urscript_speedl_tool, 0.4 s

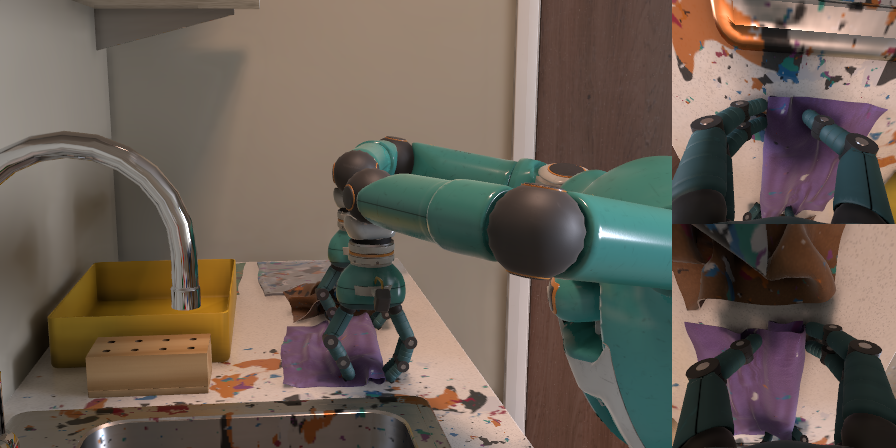R 31 395 1283, 0 100 -1, 99 0 12, 47, tips 0 -33 145, 12 31 147, -12 32 147. L 43 396 1054, -1 100 1, -99 -1 -10, 38, tips 0 29 145, 12 -26 146, -12 -26 146. Base. Camera 412, 0 18 98, 100 1 0

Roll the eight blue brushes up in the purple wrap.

speedl(in_tool([-0.002, 0.001, 0.001, 0.00, 0.00, 0.00]), a=5) # right
rq_move(214) # right
set_thumb([0.000, 0.047, -0.010]) # right
set_index([0.000, -0.033, -0.008]) # right
set_middle([0.000, -0.032, -0.007]) # right
speedl(in_tool([0.001, 0.001, -0.001, 0.00, 0.00, 0.00]), a=5) # left
rq_move(232) # left
set_thumb([0.000, -0.038, -0.010]) # left
set_index([0.000, 0.028, -0.008]) # left
set_middle([0.000, 0.031, -0.008]) # left
set_base([0.000, 0.000, 0.000])
